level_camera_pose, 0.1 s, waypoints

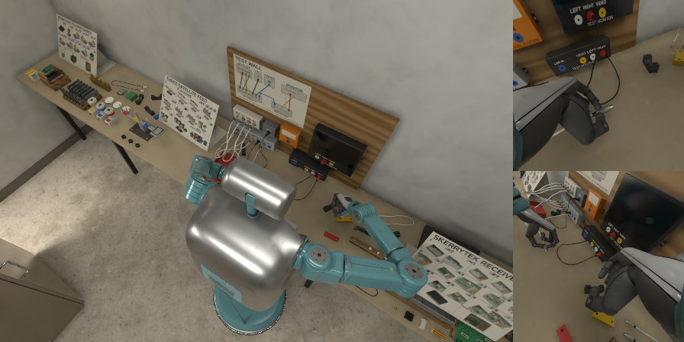R 365 1236 584, -27 96 1, 2 -1 100, 11, tips 18 29 107, 17 66 107, 6 43 74. L 148 1375 703, 35 89 -30, -56 -6 -83, 0, tips 18 -35 106, 20 -56 108, 7 -45 63. Base. Camera 1418, 0 84 54, 100 -1 0
R591809396473596501502499600011t500500500i500500500m500500500 L537844426535589470444494417000t500500500i500500500m500500500 B500500500

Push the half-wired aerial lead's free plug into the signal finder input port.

Rm500501500 L532828447544587478507472404000t502483490i502516490 B500501500
